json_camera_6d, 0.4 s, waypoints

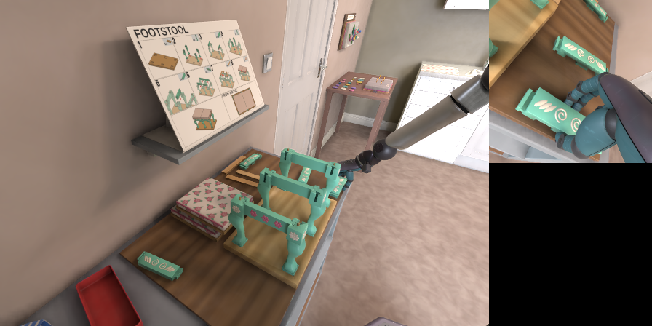R 393 94 1017, -1 83 55, -82 -33 48, 33, tips 15 23 124, 23 71 125, 6 71 125, -10 40 60, -21 39 55. Base. Camera 659, 1 -84 -55
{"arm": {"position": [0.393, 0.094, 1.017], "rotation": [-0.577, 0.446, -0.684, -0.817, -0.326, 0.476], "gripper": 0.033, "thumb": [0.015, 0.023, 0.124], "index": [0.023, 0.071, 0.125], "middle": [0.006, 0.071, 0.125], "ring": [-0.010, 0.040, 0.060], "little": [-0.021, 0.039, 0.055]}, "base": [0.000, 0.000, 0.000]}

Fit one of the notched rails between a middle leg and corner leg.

{"arm": {"position": [0.393, 0.075, 1.004], "rotation": [-0.591, 0.428, -0.684, -0.807, -0.329, 0.491], "gripper": 0.019, "thumb": [0.017, 0.039, 0.121], "index": [0.023, 0.062, 0.123], "middle": [0.006, 0.060, 0.123], "ring": [-0.010, 0.040, 0.058], "little": [-0.021, 0.039, 0.052]}, "base": [0.000, 0.000, 0.000]}
